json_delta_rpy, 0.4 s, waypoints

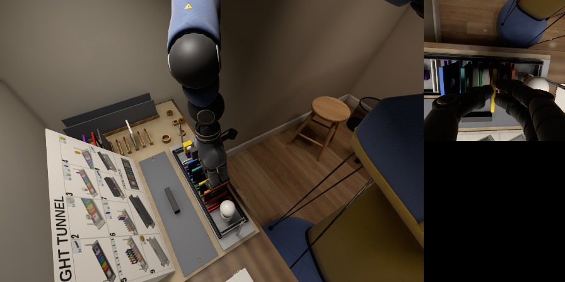R 510 -191 128, -4 9 -100, -37 92 10, 0, tips 0 -13 176, 15 10 177, -15 10 177. Base. Camera 549 94 663, -9 -62 -78, -99 13 1

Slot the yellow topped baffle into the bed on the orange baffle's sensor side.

{"arm": {"position": {"x": 0.1, "y": 0.1, "z": -0.3}, "grip": 0.03, "thumb": {"thumb_x": 0.0, "thumb_y": -1.4, "thumb_z": 0.2}, "index": {"index_x": 0.0, "index_y": 1.7, "index_z": 0.1}, "middle": {"middle_x": 0.0, "middle_y": 1.8, "middle_z": 0.1}}, "base": {"forward": 0.1, "left": 0.0, "turn_left": 0.0}}
